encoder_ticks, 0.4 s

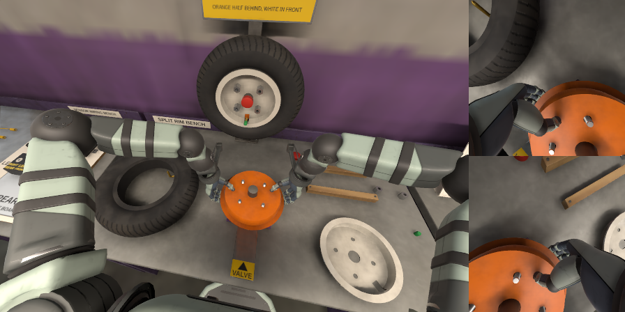R joints 108 31 65 105 61 -15 68, 456 -81 84, -9 73 -68, 8 -67 -74, 46, tips 13 24 103, 18 86 105, 3 79 105, -11 85 103. L joints 110 34 63 116 57 -10 87, 434 82 83, 8 -75 -65, 8 -65 76, 44, tips 13 -23 103, 18 -82 105, 3 -76 105, -11 -82 103. Torso joints 769. Base. Camera 134 12 638, 64 11 -76, 16 -99 0
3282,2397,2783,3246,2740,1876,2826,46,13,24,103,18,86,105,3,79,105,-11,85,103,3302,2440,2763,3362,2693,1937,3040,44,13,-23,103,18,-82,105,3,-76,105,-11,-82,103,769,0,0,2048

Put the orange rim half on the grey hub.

3279,2386,2779,3244,2741,1882,2829,31,15,44,96,17,70,107,4,69,105,-11,81,103,3299,2428,2760,3357,2693,1942,3042,29,16,-43,97,16,-66,106,4,-64,104,-11,-81,103,769,0,0,2048
